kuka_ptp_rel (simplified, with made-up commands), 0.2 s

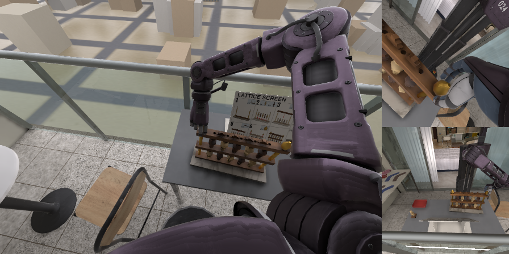R joints 111 32 -135 95 140 -73 -125, 414 -141 282, 7 -2 -100, -95 32 -7, 36, tips 12 15 104, 20 63 106, 5 64 105, -8 34 55, -18 33 50. Torso joints 812. Base. Head -15 54. Camera 122 -20 723, 56 -15 -81, -25 -97 0

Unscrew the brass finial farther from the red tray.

PTP_REL {A1 0.10, A2 0.12, A3 -0.02, A4 0.07, A5 -0.03, A6 -0.09, A7 -0.01}
